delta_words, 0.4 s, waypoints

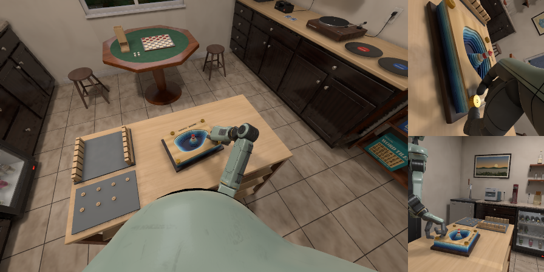R 84 731 501, 9 93 35, -93 -4 35, 16, tips 22 32 129, 23 81 130, 8 52 89, -13 48 80. Base. Camera 796, 0 80 59, 100 0 0

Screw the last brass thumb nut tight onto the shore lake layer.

R left 1 down 2 tipaway 1 ccw 10 open 1t500500500i500500500m500500500r500500500 B500500500
